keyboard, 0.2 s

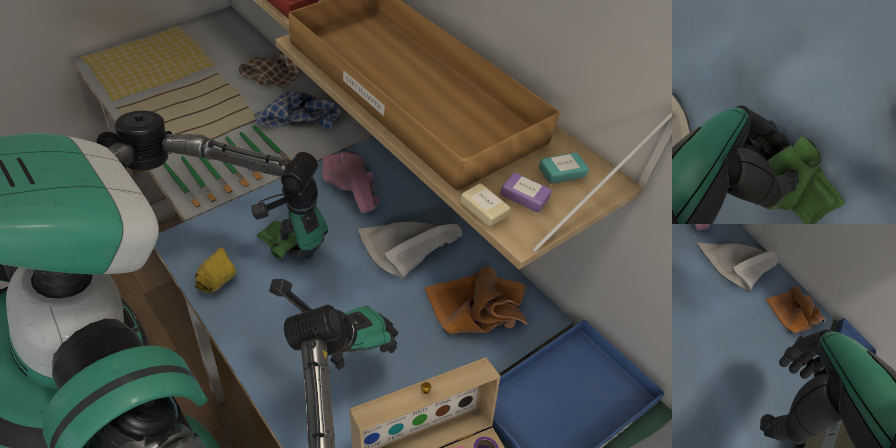R 45 963 572, 1 100 0, 75 -1 66, 60, tips 15 9 124, 21 84 125, 4 84 125, -13 85 121, -27 87 109. L -91 1061 892, -41 81 43, -56 -59 58, 16, tips 15 -33 123, 21 -63 125, 4 -64 125, -12 -60 122, -28 -62 109. Base. Camera 1092, 1 75 67, 100 -1 0

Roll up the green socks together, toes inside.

R> x1 L> a2 r2 w1 k6 l5 x15 thumb 1 -1 1 middle 0 1 0 little 0 1 0
